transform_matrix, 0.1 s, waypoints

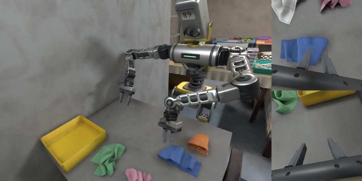R 436 -311 135, 50 4 -86, 7 -100 0, 60. L 511 91 84, 35 13 -93, -9 -98 -17, 30. Base. Camera 943 330 637, -63 -63 -45, -68 73 -8
right matrix: 0.863 0.071 0.501 0.436 0.062 -0.997 0.036 -0.311 0.502 0.000 -0.865 0.135; gripper: 0.060
left matrix: 0.932 -0.090 0.350 0.511 -0.145 -0.981 0.132 0.091 0.331 -0.174 -0.927 0.084; gripper: 0.030
base: 0.000 0.000 0.000

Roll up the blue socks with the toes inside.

right matrix: 0.864 0.057 0.501 0.436 0.049 -0.998 0.029 -0.311 0.502 0.000 -0.865 0.136
left matrix: 0.932 -0.090 0.350 0.511 -0.144 -0.981 0.130 0.094 0.332 -0.171 -0.928 0.084; gripper: 0.045
